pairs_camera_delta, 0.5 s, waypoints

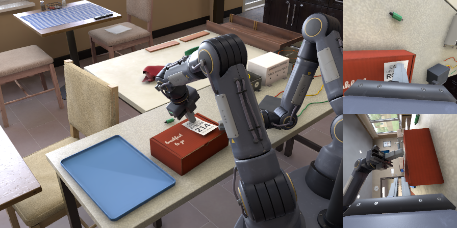R 174 38 1211, -99 11 -11, 4 85 53, 8. L 74 18 1267, 36 59 72, 65 -71 27, 0. Base. Camera 776, -3 -85 -53

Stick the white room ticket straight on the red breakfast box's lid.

R: position x=-22 y=-24 z=+16 rotation rx=+4.6 ry=-5.1 rz=-22.3 grip=+1 | L: position x=+0 y=+6 z=+3 rotation rx=-0.3 ry=-0.2 rz=+0.2 | base forward=+0 left=+0 turn_left=+0.0
